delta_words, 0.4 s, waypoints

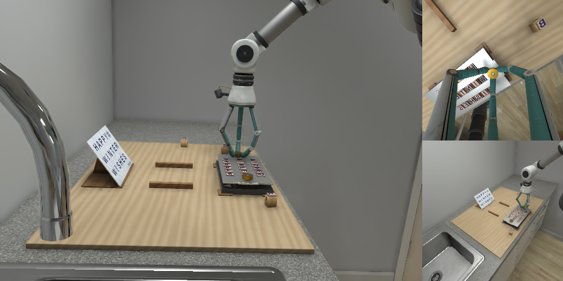R 97 301 1048, 0 100 0, 90 -1 44, 22, tips 0 -17 199, 16 8 199, -14 9 199. Base. Camera 360, 1 25 97, 100 -5 0

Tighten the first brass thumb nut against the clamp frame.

R right 0 cw 29 close 15t500510497i484494495m512491496 B500500500
